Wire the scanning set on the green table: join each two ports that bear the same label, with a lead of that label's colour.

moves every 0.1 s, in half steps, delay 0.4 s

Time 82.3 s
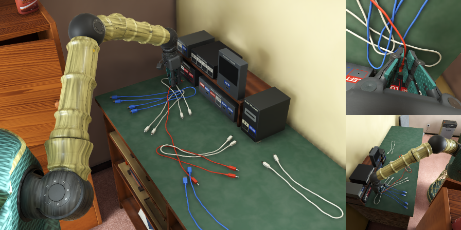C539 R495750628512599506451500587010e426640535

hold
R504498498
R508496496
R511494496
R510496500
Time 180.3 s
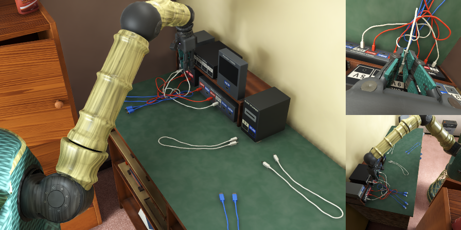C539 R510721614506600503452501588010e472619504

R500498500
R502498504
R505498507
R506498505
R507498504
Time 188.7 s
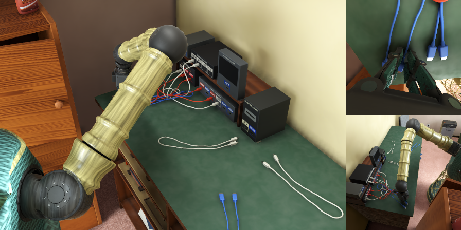C539 R437755603488599500497500400014e491639509

R556418492499562502500
R560424490498564499500
R567438488498564499500
R576452487500566500500e493462455
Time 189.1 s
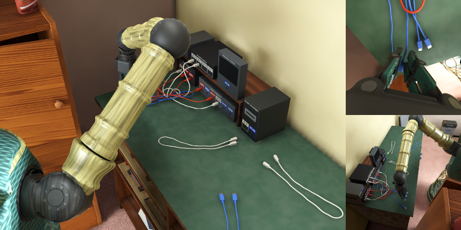C539 R444736602488599505468500405014e492628498

R582468485500566500500e494468461
R585480485498566499500e488470467
R582488482498568499500
R581494481498568499500
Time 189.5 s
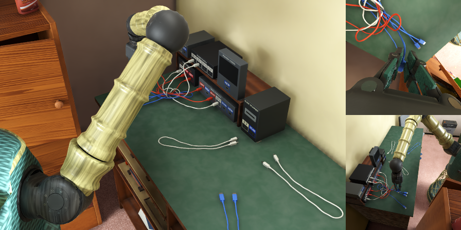C539 R457719600491599510427500432014e491617486

R578502479500568500500
R574514476500570500500
R570530478500568497500
R562548481498566499500e469492521
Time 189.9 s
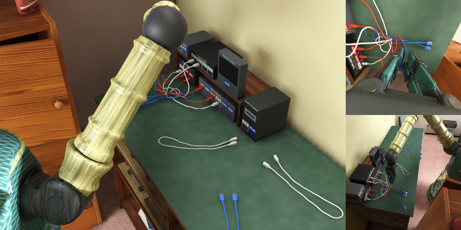C539 R476714596496599513403499477014e489611478

R550570490498564499500e470504543
R541588498498562499500e465514562
R539594512500558500500e467526574
R547590521501554498500e479542579
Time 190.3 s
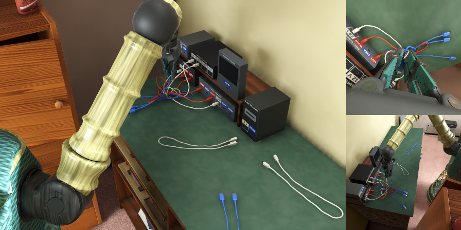C539 R493717591503599513405499530014e483605476

R558576530501546498500
R563560534501536498500
R552538528501522498500
R534520518
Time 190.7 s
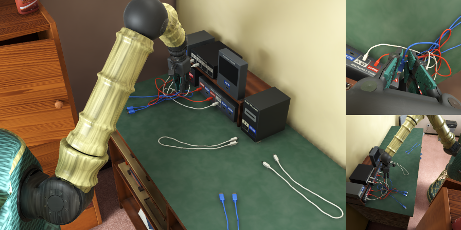C539 R505738591509599509433500574014e476611493

R516504508
R503500503
hold
hold
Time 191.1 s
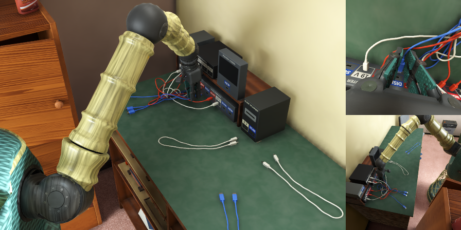C539 R517749597512599506452500588014e477620502

R500498500
R502498504
R505498507
R508498506
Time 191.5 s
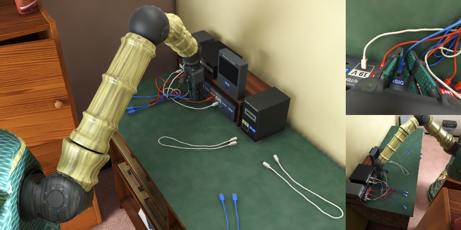C539 R519750598512599507452500588014e478621503

R508498506
R507498504
R507498504
R511498506
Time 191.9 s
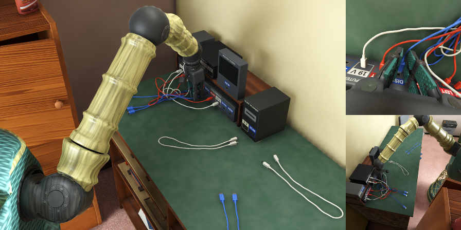C539 R519750599512599507452500588014e478622503

R515500507
R500500500500500500500
R500500500501500498500
hold
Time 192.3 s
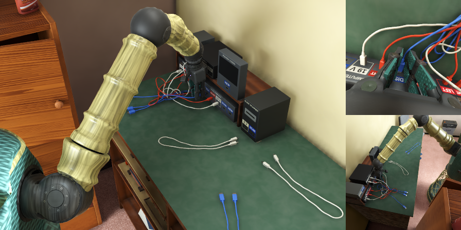C539 R521750600512599507451500587014e479623504

hold
hold
hold
R497500497501502498500
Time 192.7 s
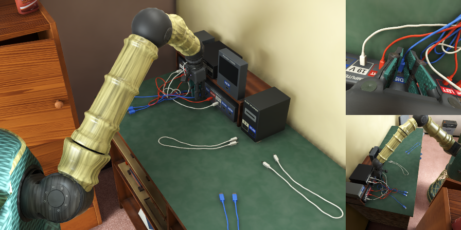C539 R521750600511599506451500587014e479623504

R495500496
hold
R497498497
hold
hold
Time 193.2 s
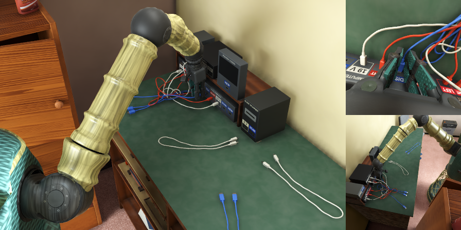C539 R521750600512599507452500588014e479623504

hold
hold
hold
R497500500
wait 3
R500498500500498500500
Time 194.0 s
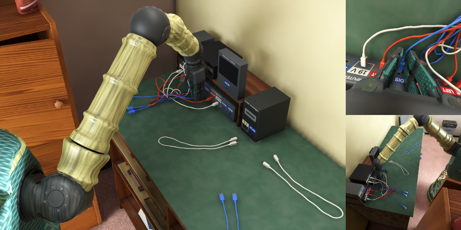C539 R520750599512599507452500588014e478622504

R501498498
R501498498
R504498501
R507498504
R509500505
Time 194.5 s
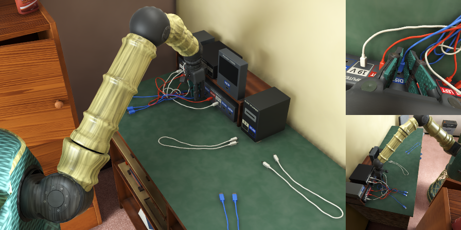C539 R520750600512599507452500587014e478622504

R509500505
R511500506
R512500507
R512500507
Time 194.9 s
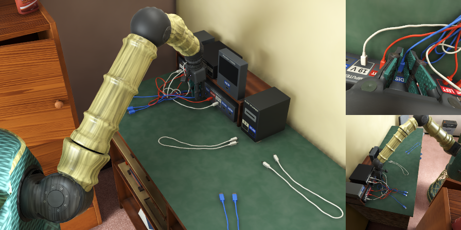C539 R521750600512599507451500587014e479623503

R512500507
R512500507
R514500509
R500500500500498500500
